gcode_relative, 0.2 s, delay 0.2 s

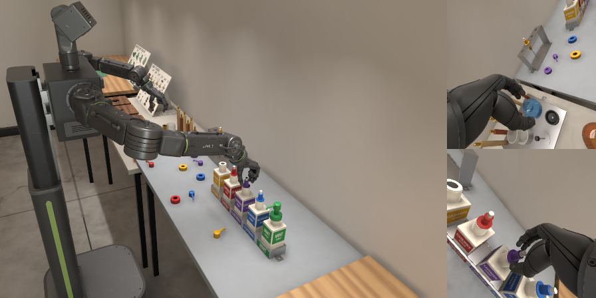R 538 -464 170, 0 -7 -100, 99 16 -1, 31, tips 13 17 104, 20 61 105, 6 61 105, -9 34 52, -18 33 48. L 453 268 203, 0 0 -100, -87 50 0, 45, tips 12 -11 104, 20 -68 105, 5 -68 106, -8 -34 55, -18 -33 50. Base. Camera -51 -1329 829, 44 78 -45, 88 -47 4

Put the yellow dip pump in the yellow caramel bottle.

T1 G91 G1 X7.7 Y25.6 Z18.1 A0.0 B0.0 C0.0 S31.5
T1 M100 (ring) 0.0 0.1 1.2
T2 G91 G1 X0.0 Y0.0 Z0.0 A0.0 B0.0 C0.0 S45.0
